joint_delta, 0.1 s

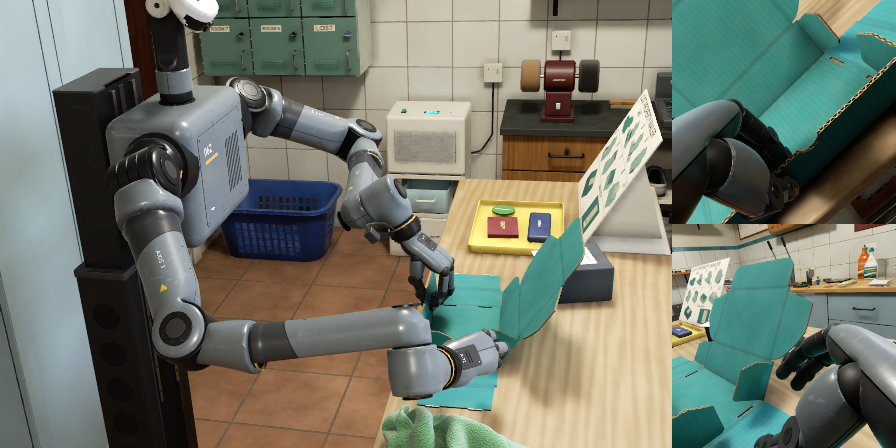R joints 25 44 -9 79 107 -66 -17, 619 -231 920, -16 75 -65, 88 40 24, 56, tips 17 10 123, 27 83 124, 6 83 125, -13 40 66. L joints 52 44 -72 117 31 -80 79, 518 14 883, -9 1 -100, -99 11 9, 0, tips 17 -41 122, 24 -56 124, 6 -54 124, -13 -51 120. Torso joints 658. Base. Camera 748 -1454 1688, -25 89 -39, 97 24 -5

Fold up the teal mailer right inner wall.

R512516501500497456430501t500500500i500500500m500500500r500500500 L504488500493506494501501t505470484i499518492m500509495r500504498 B500500500
